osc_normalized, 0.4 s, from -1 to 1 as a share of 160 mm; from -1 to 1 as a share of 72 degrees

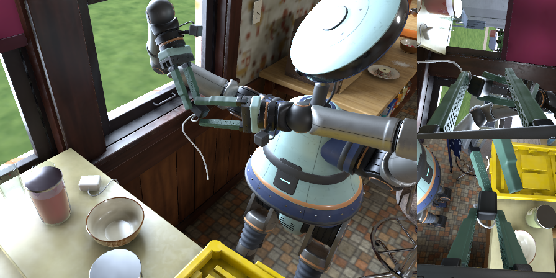R 336 -199 333, 15 60 -78, 98 2 20, 29. L 353 -154 334, 43 -89 -13, 22 -3 98, 58. Camera 877 298 792, -61 -50 -61, -65 76 3

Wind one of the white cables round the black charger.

[0.000, 0.000, 0.000, 0.000, 0.000, 0.000, 1.00, -0.017, 0.001, 0.057, 0.000, 0.000, 0.000, -0.41]
